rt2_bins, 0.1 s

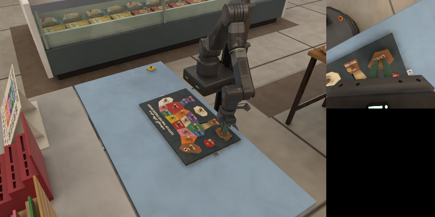R 324 503 45, 0 0 -100, 35 94 0, 13. Base. Camera 1014 1163 945, -36 -68 -64, -88 48 -1

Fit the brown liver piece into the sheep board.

0 128 128 126 128 128 126 254 128 128 128
